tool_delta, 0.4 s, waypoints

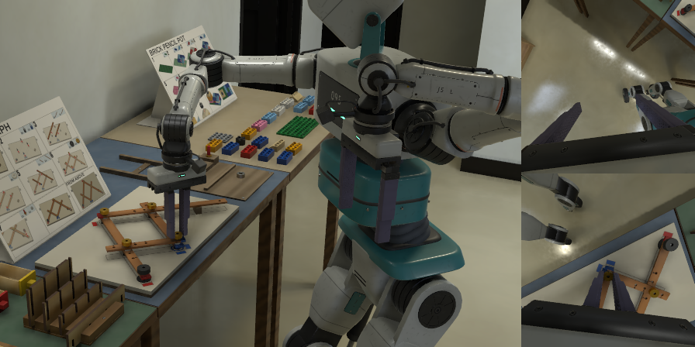R -166 880 1721, 0 100 1, -84 0 -54, 22. L 202 621 1288, 0 100 0, -35 0 94, 128. Base. Camera 942, 1 39 92, 100 -4 0

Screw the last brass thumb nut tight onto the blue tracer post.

R501502500500501605478 L500500501 B500500500
